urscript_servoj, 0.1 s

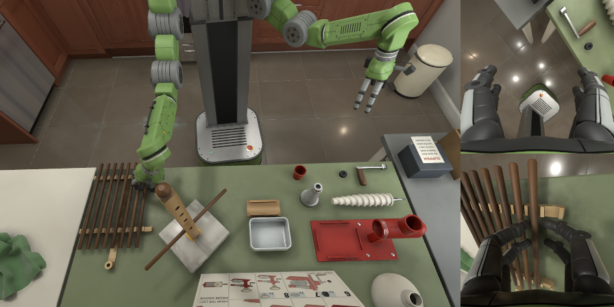R joints 7 17 27 51 120 115 48, 569 -349 27, -3 -38 -93, 7 92 -38, 22, tips 18 -19 147, 18 19 147, -18 19 147, -18 -19 146. L joints 43 -21 84 60 124 143 -144, 402 488 210, 15 13 -98, 71 -71 2, 126, tips 18 74 147, 18 -74 147, -18 -74 147, -18 74 147. Torso joints 692. Base. Camera 953 -60 854, -50 4 -86, 11 99 -2
servoj([0.1150, 0.2890, 0.4796, 0.8876, 2.0915, 2.0032, 0.8391]) # right
rq_move(211) # right
set_thumb([0.018, -0.019, 0.147]) # right
set_index([0.018, 0.019, 0.147]) # right
set_middle([-0.018, 0.019, 0.147]) # right
set_ring([-0.018, -0.019, 0.146]) # right
servoj([0.7430, -0.3739, 1.4661, 1.0391, 2.1643, 2.5043, -2.5102]) # left
rq_move(0) # left
set_thumb([0.018, 0.074, 0.147]) # left
set_index([0.018, -0.074, 0.147]) # left
set_middle([-0.018, -0.074, 0.147]) # left
set_ring([-0.018, 0.074, 0.147]) # left
set_torso([0.692])
set_base([0.000, 0.000, 0.0000])

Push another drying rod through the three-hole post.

servoj([0.1191, 0.2896, 0.4776, 0.8876, 2.0942, 1.9986, 0.8385]) # right
rq_move(233) # right
set_thumb([0.018, -0.013, 0.147]) # right
set_index([0.018, 0.014, 0.147]) # right
set_middle([-0.018, 0.013, 0.147]) # right
set_ring([-0.018, -0.015, 0.146]) # right
set_base([0.000, 0.000, -0.0001])
